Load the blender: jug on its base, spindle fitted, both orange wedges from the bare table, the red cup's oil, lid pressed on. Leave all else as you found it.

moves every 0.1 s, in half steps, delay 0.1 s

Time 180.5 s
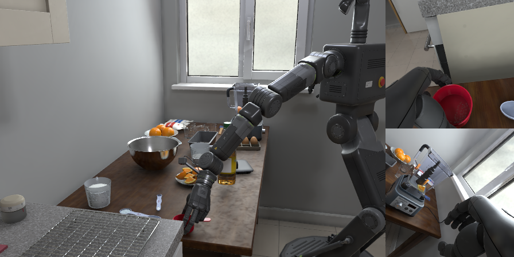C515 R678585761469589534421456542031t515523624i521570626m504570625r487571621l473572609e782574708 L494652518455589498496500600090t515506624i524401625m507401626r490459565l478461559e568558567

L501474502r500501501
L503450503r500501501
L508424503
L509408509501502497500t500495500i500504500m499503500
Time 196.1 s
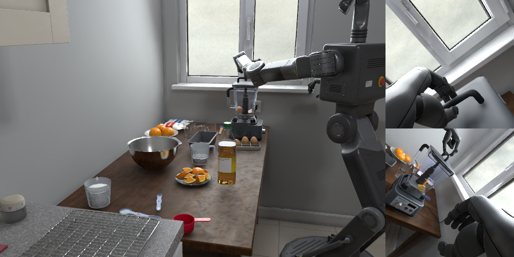C515 R678585762469589534421456542031t515523624i521570626m504570625r487571621l473572609e782573708 L581564788511589544480545413006t515463623i524442625m507442625r490457556l478458551e580544671

L499518498
L499508498t501492497i499504499
L500506496t500494498m499503499
L500508496t501493497i499504498
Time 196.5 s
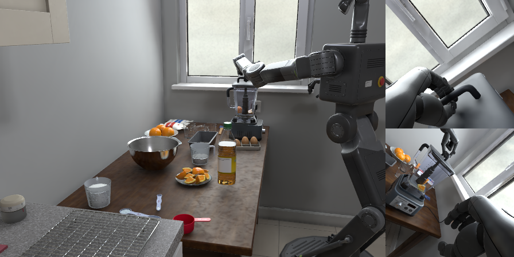C515 R678585762469589534421456542031t515523624i521570626m504570625r487571621l473572609e782573708 L581568789511589543480545413000t516455621i523445624m506448622r490457556l478458551e580546671

L498510496t501492497
L499508498i499504499
L499512498m500504499
L499516498
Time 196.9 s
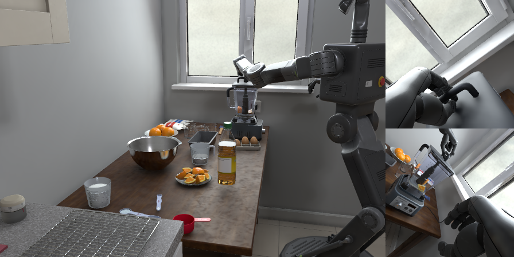C515 R678585762469589534421456542031t515523624i521570626m504570625r487571621l473572609e782573708 L581569789511589544480545413000t516453620i523444624m506447623r490457556l478458551e580547671

L500518500
L500522500i499506498
L500526500
L499530498
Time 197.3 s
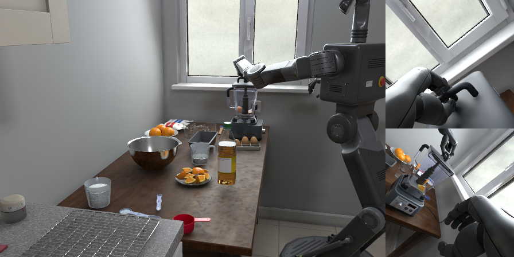C515 R678585762469589534421456542031t515523624i521570626m504570625r487571621l473572609e782573708 L581569789511589545480546413000t516451620i523444625m506448623r490457556l478458551e581547671

L500536500
L500540500
L500544500
L500548500
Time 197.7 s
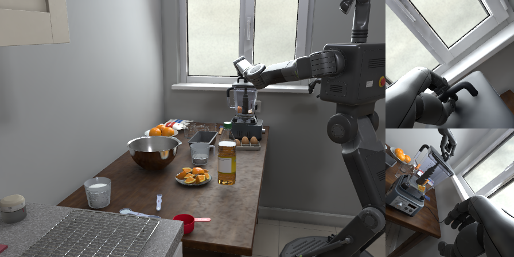C515 R679585761469589534421456542031t515523624i521570626m504570625r487571621l473572609e782573708 L581570789511588546480547414000t516451620i523443625m506447623r490457556l478458551e581548671

L500552500
L501554502
L501558502
L501562502
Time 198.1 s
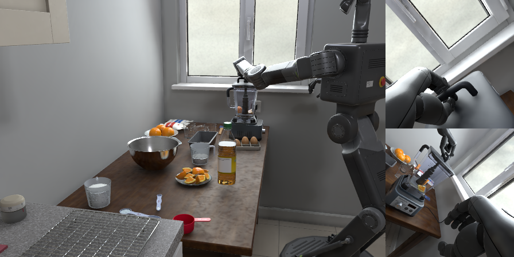C515 R679585761469589534421456542031t515523624i521570626m504570625r487571621l473572609e782573708 L581570789511588547480548415000t516449619i523443625m506447622r490457556l478458551e581549672

L495502504500500500500
hold
hold
L499506498
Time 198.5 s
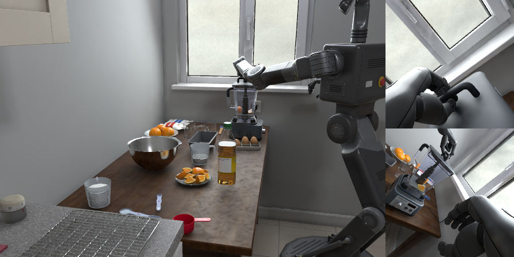C515 R678585762469589534421456542031t515523624i521570626m504570625r487571621l473572609e782573708 L581570790511588547480548415000t517451620i523444625m506449623r490457556l478458551e581549671

hold
hold
hold
L499504498t500499500i500503499m500500499r500500501l501501501
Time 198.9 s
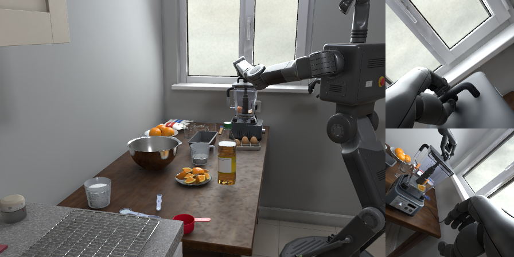C515 R678585762469589534421456542031t515523624i521570626m504570625r487571621l473572609e782573708 L581570790511587547480548415000t516451620i523444625m506448623r490457556l478458551e581549671

Lt499512503i500494500m500490501r500503503l500500503
L499502498t499524504i501486500m500484502r500503506l501503505
L499500498t498528504i501486500m500483502r500501505l500502504
L498500496t498530505i500490501r500500504l500501503
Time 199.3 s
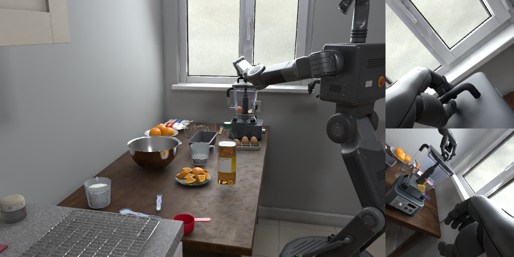C515 R678585762469589534421456542031t515523624i521570626m504570625r487571621l473572609e782573708 L581569790511587547480549415011t516459620i524432625m506434625r490460561l478461556e581548672

Lt498530504m500494501r500500502l500500502
L497504493t499530503r500500502
L495496489494500501500t499531503r500500502l501500502
L494484487489502501500t499530503r500500502
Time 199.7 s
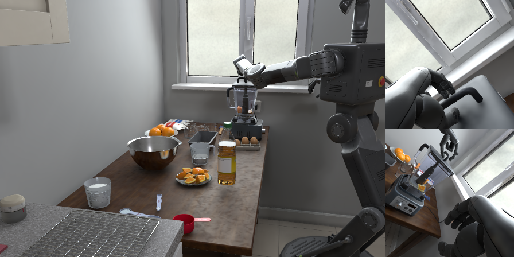C515 R678585762469589534421456542031t515523624i521570626m504570625r487571621l473572609e782573708 L581566790511588546480548414031t516473622i523428626m506428626r490460564l478461558e581547672

L492470484t499526502r500500502
L493458481494500501500l500500501
L493438475t499502501
L494422472t500486501
